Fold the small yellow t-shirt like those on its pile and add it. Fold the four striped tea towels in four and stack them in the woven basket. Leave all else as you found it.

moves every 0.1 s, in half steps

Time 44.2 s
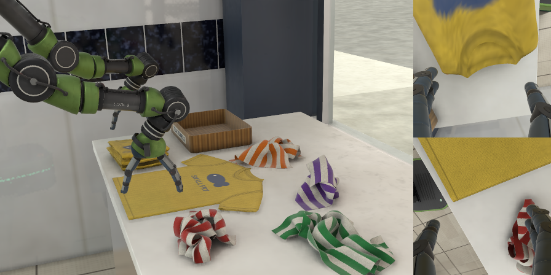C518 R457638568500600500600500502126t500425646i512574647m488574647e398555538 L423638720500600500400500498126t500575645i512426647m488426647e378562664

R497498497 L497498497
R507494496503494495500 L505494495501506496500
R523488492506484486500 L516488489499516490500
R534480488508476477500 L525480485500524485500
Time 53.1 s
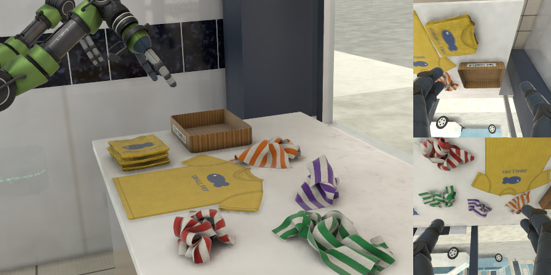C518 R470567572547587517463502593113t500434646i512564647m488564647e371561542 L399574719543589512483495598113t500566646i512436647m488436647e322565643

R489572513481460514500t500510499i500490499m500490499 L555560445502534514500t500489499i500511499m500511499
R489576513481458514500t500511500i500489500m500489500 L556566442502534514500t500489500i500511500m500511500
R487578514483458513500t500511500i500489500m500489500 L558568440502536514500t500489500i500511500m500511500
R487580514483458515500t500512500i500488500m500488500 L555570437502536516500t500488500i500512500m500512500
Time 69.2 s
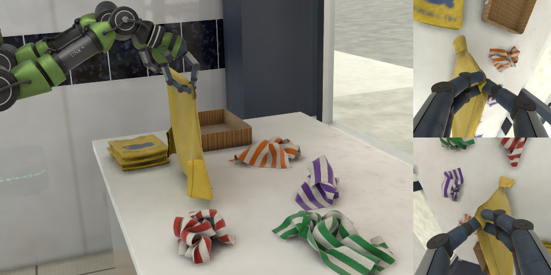C518 R486574587541590512410542490000t500491645i512507646m488508645e374560542 L463573659542590512580457543000t500507645i512494646m488494646e345560635

R523412500505500482500 L521412500506500484500
R505412495506500484500 L505412496506500484500
R487410489504500486500 L487410491504500486500
R473410487505500488500 L473410487504500486500
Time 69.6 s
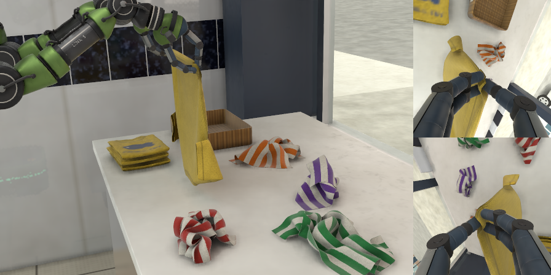C518 R489560587549586515414550492000t500491645i512506646m488508645e376559543 L466560659549586515576449541000t500507645i512494646m488494646e347559635

R468410484503500489500 L466410483503500489500
R467414485503500489500 L466416483503500489500
R476436488 L476438488
L486464494
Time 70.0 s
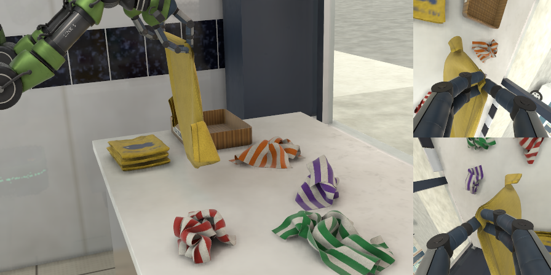C518 R484547585554583516417555493000t500491645i512506646m488508645e376560542 L461547656554582516572444541000t500507645i512494646m488494646e347559634

hold
hold
hold
hold
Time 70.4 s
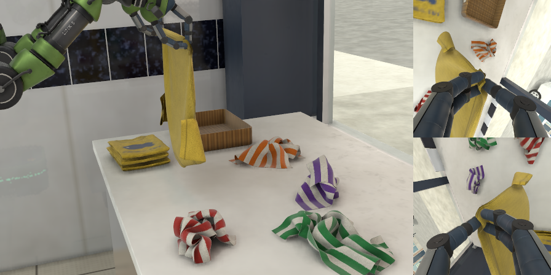C518 R484545584554582516417556492000t500491645i512506646m488508645e376560542 L461545656555582516572444540000t500507645i512494646m488494646e347559634

hold
R496498499
R494498500 L496498499
R494498500 L494498500
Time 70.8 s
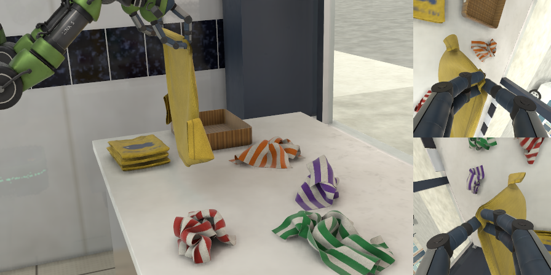C518 R484545584554582517417556493000t500491645i512506646m488508645e376560542 L461545656555582516572444540000t500507645i512494646m488494646e347559634

hold
hold
hold
hold
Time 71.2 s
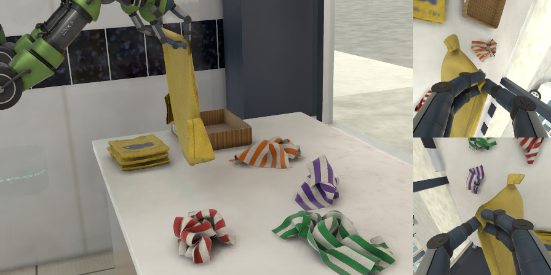C518 R483545584554582517417556493000t500491645i512506646m488508645e376560542 L460545656555582516572444541000t500507645i512494646m488494646e347559634

hold
hold
hold
hold
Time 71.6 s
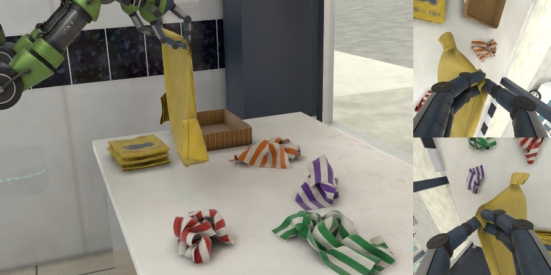C518 R483545584554582517417556493000t500491645i512506646m488508645e376560542 L460545656555582516572444540000t500507645i512494646m488494646e347559634

hold
hold
hold
R476500488 L476500488
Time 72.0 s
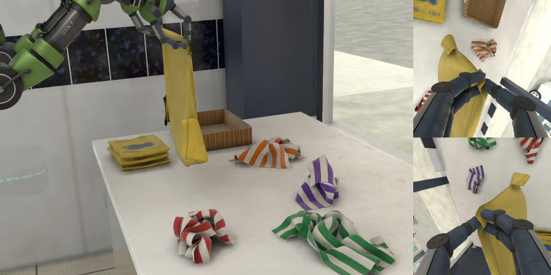C518 R483545584554582516417556493000t500491645i512506646m488508645e376560542 L460545656555582516572444540000t500507645i512494646m488494646e347559634

R454502478 L457504479
R435506469 L437508470
R426506465501500498500 L430508466501498498500
R423506464 L428508464
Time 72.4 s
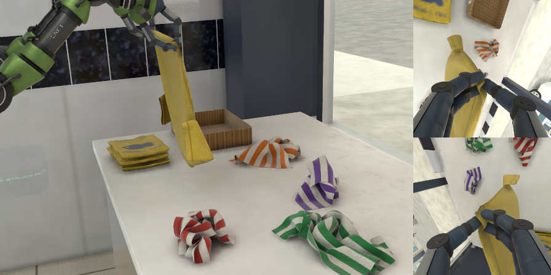C518 R476546581554582517418556493000t500491645i512506646m488508645e369562539 L453546652555582517572444541000t500507645i512494646m488494646e340562633

R426508465 L429508464
R428508466 L432510465
R430510466 L432512465
R429512468 L431514468
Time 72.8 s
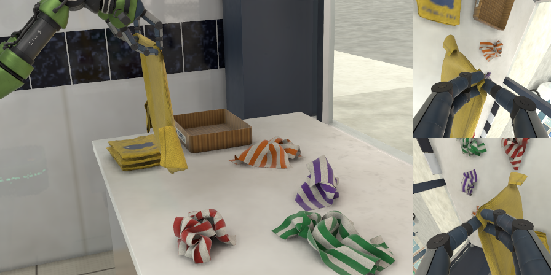C518 R465547575555582517418557493000t500491645i512506646m488508645e359565534 L443548647555581517571443541000t500507645i512494646m488494646e330565631

R429516468 L429516468
R427520469 L427520471
R427522471 L427524471
R427524471 L427526471
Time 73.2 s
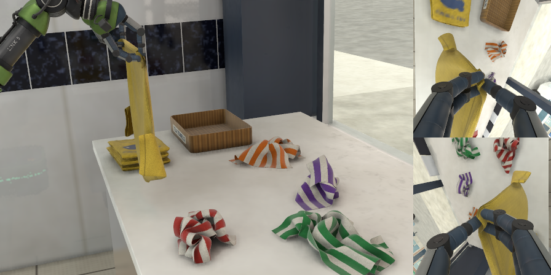C518 R454550571555582517418557493000t500491645i512506646m488508645e347567528 L432551642555581517571443541000t500507645i512494646m488494646e319566631

R430526472 L430526472
R432528472 L432526473
R435532475 L435530475501500502500
R442542479499500504500 L442542479499500504500
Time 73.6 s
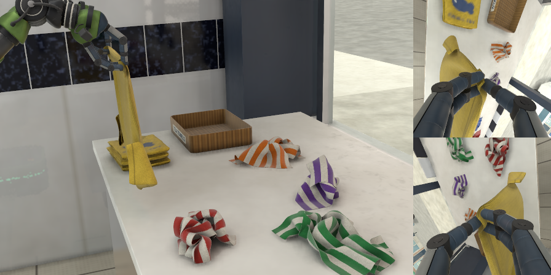C518 R443555566555582517418557493000t500491645i512506646m488508645e334566521 L421555638555582518571443541000t500507645i512494646m488494646e307567632

R454550484498500507500 L452550485498500507500
R470540490 L468542490498500507500
R484526494
L493510498
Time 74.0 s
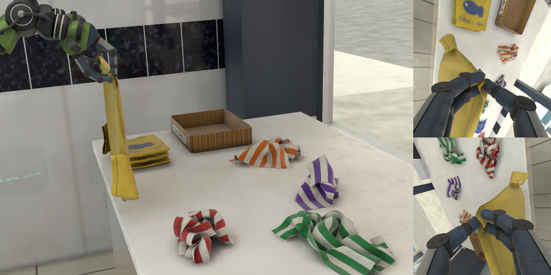C518 R437561564553583516416554492000t500491645i512506646m488508645e327565517 L415561636553583517573445541000t500507645i512494646m488494646e299566633

hold
R498500499
hold
hold
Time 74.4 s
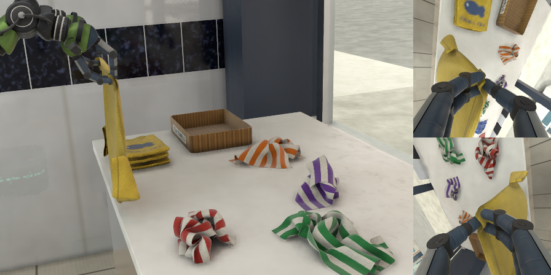C518 R437562564553584516416554492000t500491645i512506646m488508645e326565517 L416562636552584517573446541000t500507645i512494646m488494646e299566633

hold
R507514502499500504500 L507516502499500502500
R516532506498500507500 L516532506498502507500
R525546507496500509500 L524546510496502509500
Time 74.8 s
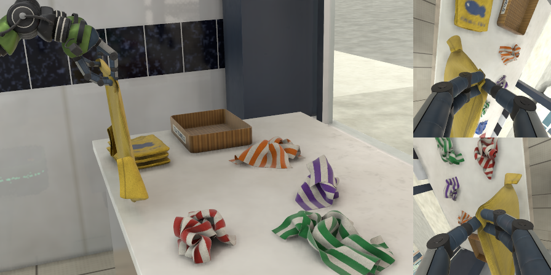C518 R438564565551584516415553492000t500491645i512506646m488508645e327565517 L416564636551584516574447541000t500507645i512494646m488494646e300566633

R528550511496500509500 L528548511496502509500
R534546511496500509500 L535544513496500509500
R539540514496500509500 L539540512496500509500
R543536513496500509500 L543538513498500509500
